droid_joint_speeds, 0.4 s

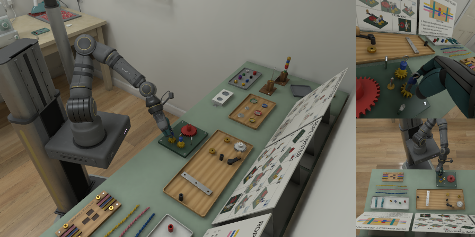R joints -110 47 -92 136 14 28 98, 421 54 53, 42 12 -90, 26 -96 0, 3, tips 14 28 103, 14 49 104, 6 38 53. Torso joints 427. Base. Camera 629 -724 826, -17 74 -65, 97 23 0

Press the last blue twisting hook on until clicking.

[-0.04, 0.00, -0.05, 0.00, -0.01, 0.03, -0.01, 0.91, -0.003, -0.044, 0.011, -0.006, 0.043, 0.015, 0.000, 0.000, 0.000, 0.000, 0.000, 0.000, 0.000]
